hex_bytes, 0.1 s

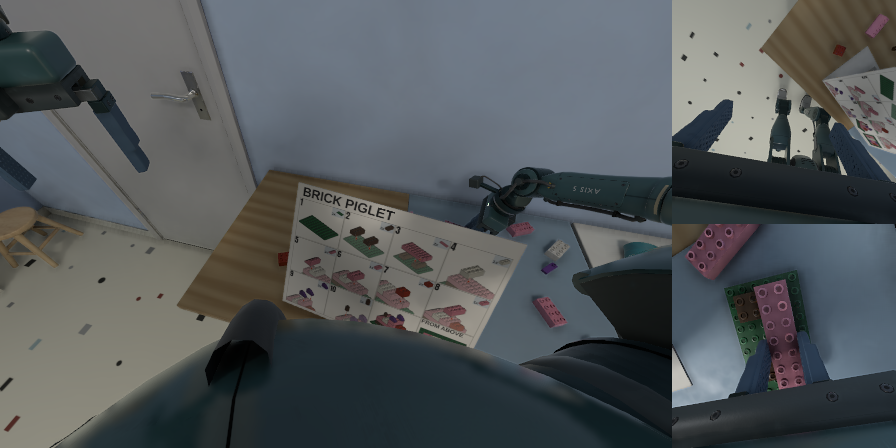R 369 557 440, -23 96 13, 48 0 88, 30. L -291 181 236, 0 100 0, 97 0 26, 110. Base. Head -15 50. Camera 1368, 0 77 64, 100 0 0

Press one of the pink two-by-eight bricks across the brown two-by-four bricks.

7F28018427F07F67FBFFF800800800800800800000800800800800800
